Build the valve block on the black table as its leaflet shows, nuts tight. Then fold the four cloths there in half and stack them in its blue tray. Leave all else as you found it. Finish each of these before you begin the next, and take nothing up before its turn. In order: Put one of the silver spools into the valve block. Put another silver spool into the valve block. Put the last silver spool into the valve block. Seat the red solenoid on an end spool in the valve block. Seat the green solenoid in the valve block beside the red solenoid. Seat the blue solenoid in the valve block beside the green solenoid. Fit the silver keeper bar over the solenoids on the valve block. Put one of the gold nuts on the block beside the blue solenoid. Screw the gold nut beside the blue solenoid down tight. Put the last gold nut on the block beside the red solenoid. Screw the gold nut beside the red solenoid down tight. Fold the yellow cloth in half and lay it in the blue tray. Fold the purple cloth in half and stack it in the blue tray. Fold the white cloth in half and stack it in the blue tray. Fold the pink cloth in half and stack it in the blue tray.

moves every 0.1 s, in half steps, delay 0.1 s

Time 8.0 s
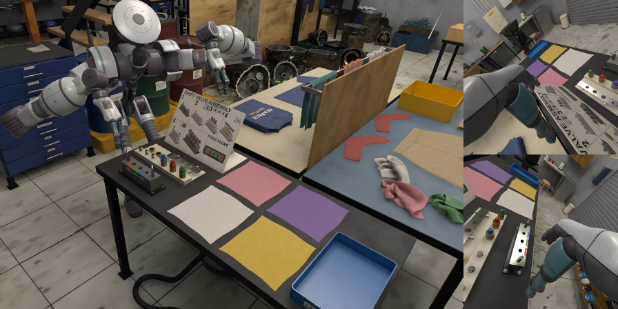C533 R382688571500600501555500416119t521486652i530630654m506630655e266688593 L484650636500600500445500584119t522514652i530370654m506370654e532640746

hold
R502500501500498500500t500503501i500497501m500496500
R503500503500494500500t500507501i500493501m500493500
R507500506500488500500t500510501i500490501m500490500
R512500509500482500500t500511500i500490500m500489500
R518500511500476500500t500510500i500490500m500489500
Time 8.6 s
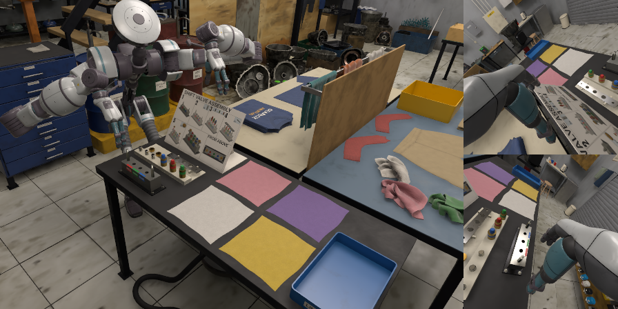C533 R382688571500600500558500419108t521494653i530622655m506623654e266688593 L484650636500600500445500584119t522514652i530370654m506370654e532640746

R521500514500470500500t500510500i500490500m500489500
R523500514500468500500t500510500i500490500m500489500
R521502516501468498500t500511500i500490500m500489500
R521502516501468498500t500511500i500489500m500489500
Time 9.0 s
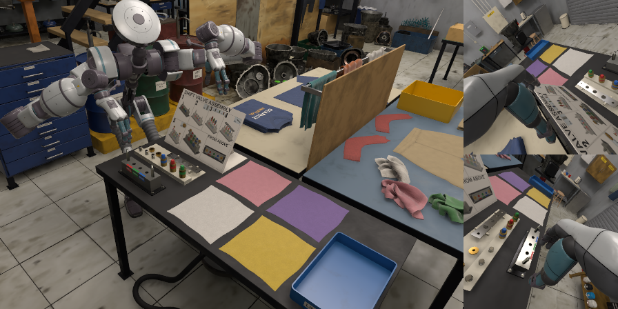C533 R386688574499600500573501431082t521506653i530609655m506609654e267689593 L484650636500600500445500584119t522514652i530370654m506370654e532640746

R521502516500466500500t500511500i500489500m500489500
R521500514500466500500t500510500i500489500m500489500
R521502514500468500500t500509500i500495500m500495500
R521502516501468498500t500507500i500495500m500495500
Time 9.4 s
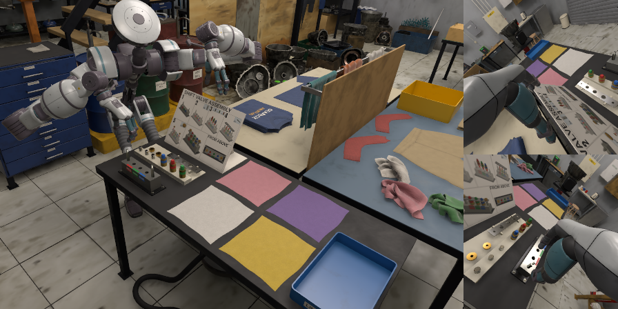C533 R391688577500600500587500450055t521520653i530595655m506595655e269691592 L483650636500600500445500584119t522514652i530370654m506370654e532640746

R521502516502468499500t500502500i500496500m500497500
R521502516502468501500t500498500i500498500m500499500
R521502516500466500500t500506499i500494499m500497499
R521504516500466500500t500501500i500499500m500499500
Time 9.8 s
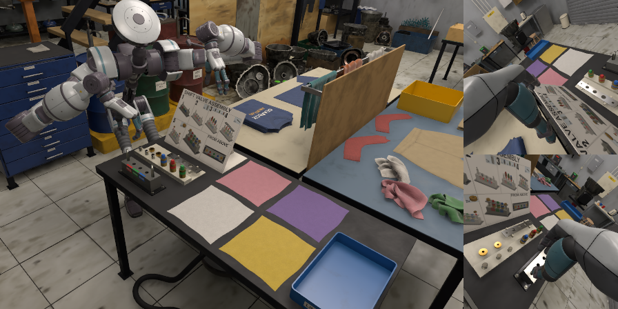C533 R395689580500600500596500471045t521524653i530590655m506590654e273693591 L483650636500600500445500584119t522514652i530370654m506370654e532640746

R519504515500468500500t500503500i500498500
R519504515500468500500t500499500i500502500
R519504515500468500500
R519504515502468501500
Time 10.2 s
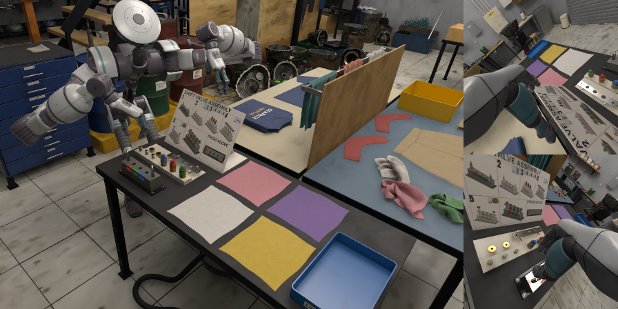C533 R399689583500600500600500494041t521527653i530588655m506589654e278696589 L484650636500600500445500584119t522514652i530370654m506370654e532640746

R519504515502468501500i500501500
R519504515500466500500
R520506518500466500500
R519506515500468500500
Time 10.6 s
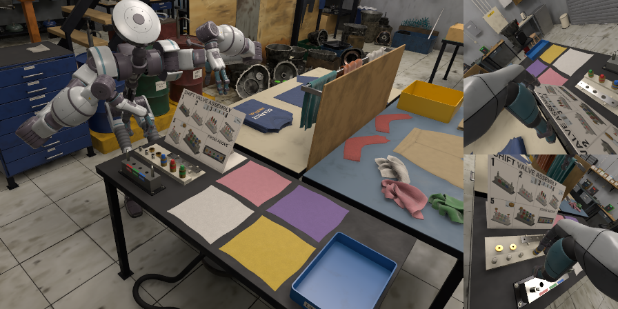C533 R403690587500600500598500517042t521527653i530589655m506589654e285698587 L484650636500600500445500584119t522514652i530370654m506370654e532640746

R518506517500468500500
R519506515500468500500
R519506515500468500500
R519508515500468500500
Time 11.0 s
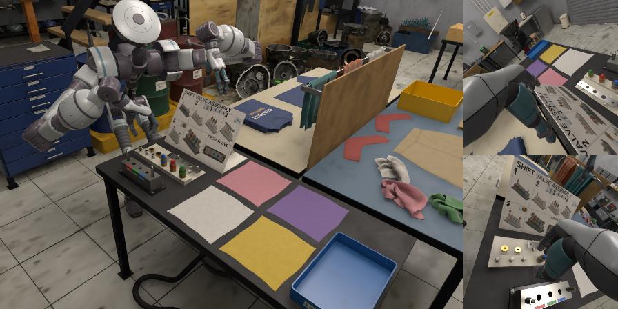C533 R406692590500600500592500540042t521527653i530589655m506589654e293701586 L484650636500600500445500584119t522514652i530370654m506370654e532640746

R516512517500466500500
R516530517499466502500
R516554517501468502500
R516572517502470501500
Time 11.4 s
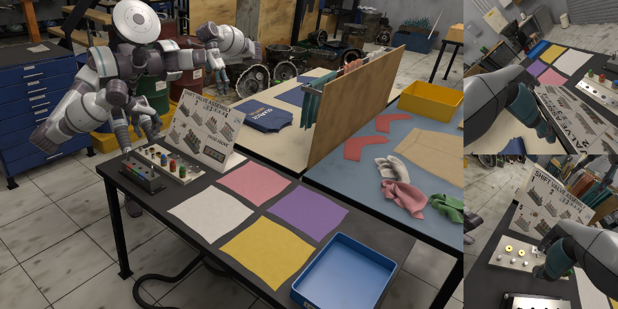C533 R410694593500600499580500560042t521527653i530589655m506589654e300703585 L484650636500600500445500584119t522514652i530370654m506370654e532639746

R512576516500472500500
R509562513500478500500
R506542510500486500500
R503520505500494500500
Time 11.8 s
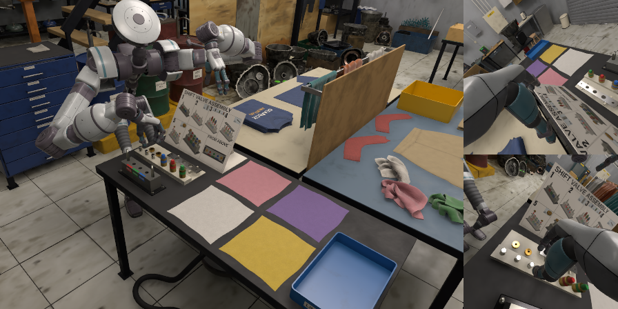C533 R412709596500600500567500574042t521527653i530589655m506589654e303710587 L484650636500600500445500584119t522514652i530370654m506370654e532640746

hold
hold
R500500500
R500506500
R501512498
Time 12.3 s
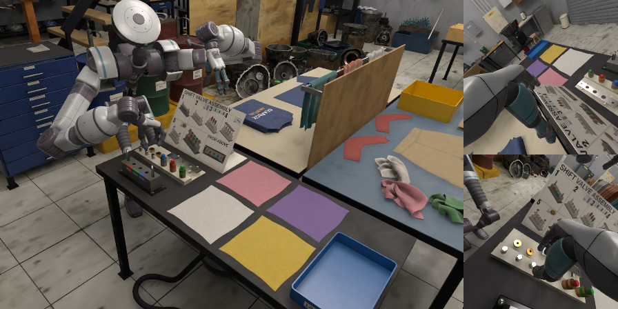C533 R413711597500600500565500576042t521527653i530589655m506589654e304711588 L484650636500600500445500584119t522514652i530370654m506370654e532640746

R499522498
R499530498
R498540499
R500544500e487510509
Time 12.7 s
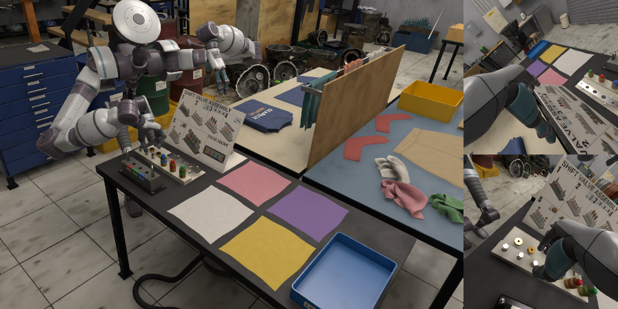C533 R413714597500600500565500576042t521527653i530589655m506589654e303713589 L484650636500600500445500584119t522514652i530370654m506370654e532640746

R500542500
R501536498
R500528500
R500518500
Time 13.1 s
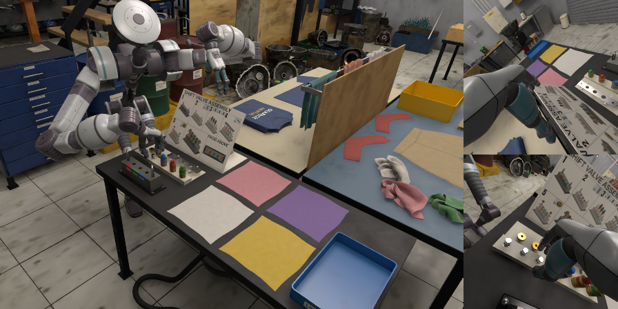C533 R413724597500600500565500576042t521527653i530589655m506589654e300716591 L484650636500600500445500584119t522514652i530370654m506370654e532640746

hold
hold
hold
Rt500503500i500497500m500497500
Rt500504500i500495500m500495500
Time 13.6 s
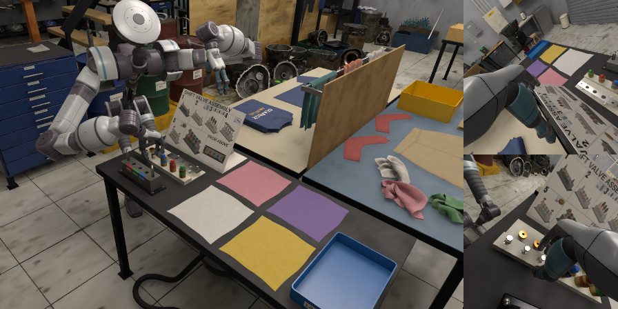C533 R413726597500600500565500576042t521527653i530589655m506589654e299716591 L484650636500600500445500584119t522514652i530370654m506370654e532640746

Rm500495500
Rt500503500i500495500m500495500
Rt500503500i500495500m500495500
Rt500503500i500495500m500495500
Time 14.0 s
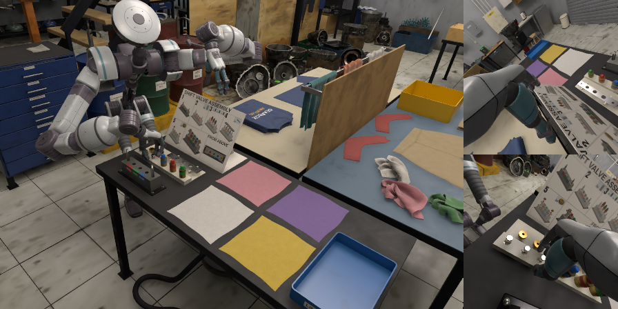C533 R413726597500600500565500576033t522531653i530584655m506584654e299716591 L484650636500600500445500584119t522514652i530370654m506370654e532640746

Rt500503500i500495500m500495500
Rt500503500i500495500m500495500
Rt500503500i500495500m500495500
Rt500504500i500495500m500495500
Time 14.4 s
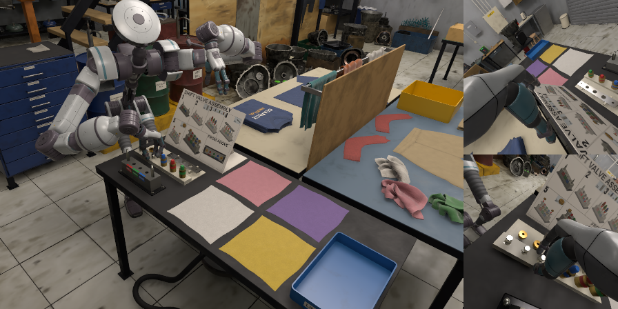C533 R413726597500600500565500576023t522534653i530577655m506577655e299716591 L484650636500600500445500584119t522514652i530370654m506370654e532640746

Rt499504500i500495500m500495500
Rt499504500i500495500m500495500
Rt500504500i500495500m500495500
Rt500504500i500494500m500495500
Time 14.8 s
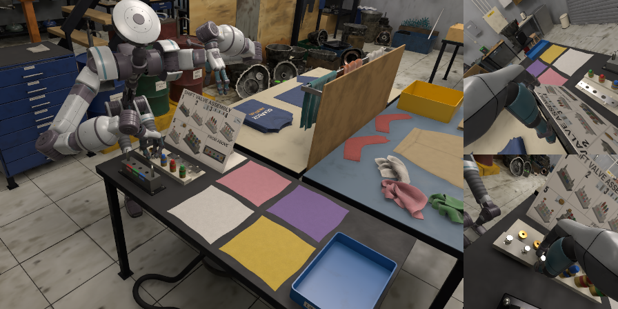C533 R413726597500600500565500576012t521539653i530571655m506571655e299716591 L484650636500600500445500584119t522514652i530370654m506370654e532640746

Rt500504501i500494500m500499500
Rt500502500i500498499m500499499
Rt501506498i500496498m500497498
Rt501508497i500496497m500496498
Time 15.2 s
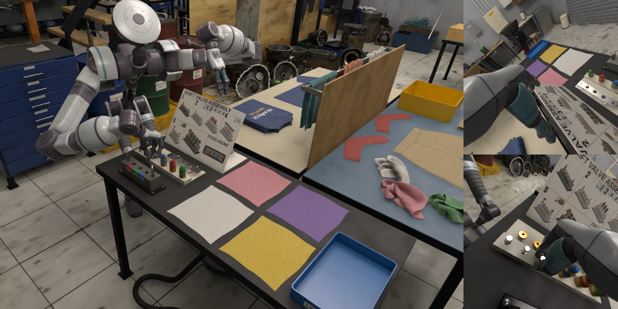C533 R413726597500600500565500576007t521541654i530567655m506569655e299716591 L484650636500600500445500584119t522514652i530370654m506370654e532640746

hold
Rt501508498i500494498m500495498
hold
hold
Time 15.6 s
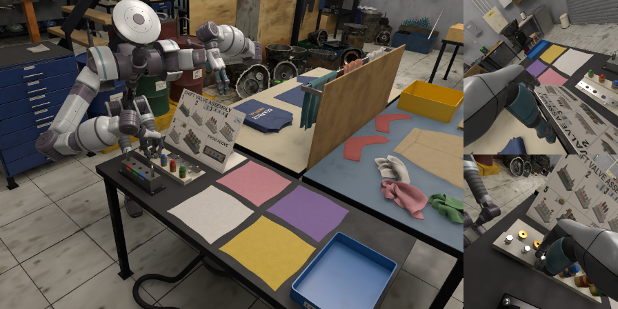C533 R413726597500600500565500576005t522542653i530567654m505569655e299717591 L484650636500600500445500584119t522514652i530370654m506370654e532640746

Ri499496499
hold
R500496500
R500492500
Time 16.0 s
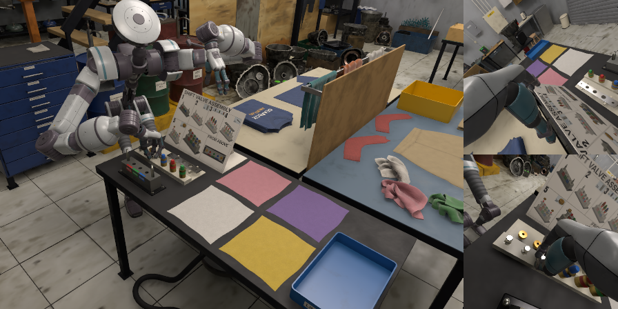C533 R413726597500600500565500576004t522543653i530566654m505568655e299717591 L484650636500600500445500584119t522514652i530370654m506370654e532640746

R500486500
R500482500
R501476498
R500472500
